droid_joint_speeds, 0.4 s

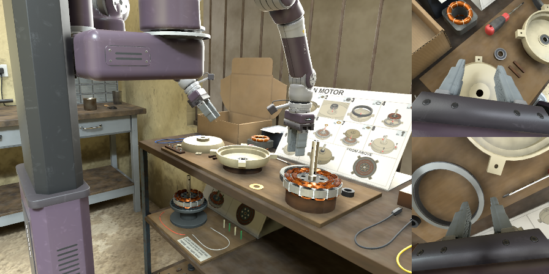R joints -7 70 19 61 1 30 27, 535 -126 85, 1 1 -100, 35 94 1, 36. L joints 27 42 61 56 76 41 32, 491 245 140, 39 -51 -76, -79 -61 1, 53. Torso joints 881. Base. Camera -242 -705 352, 57 78 -24, 81 -59 1

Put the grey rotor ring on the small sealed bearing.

[-0.01, 0.33, -0.07, -0.27, 0.00, 0.01, 0.01, 0.61, 0.00, 0.00, 0.00, 0.00, 0.00, 0.00, 0.00, 0.43, 0.001, 0.000, 0.000, 0.000]
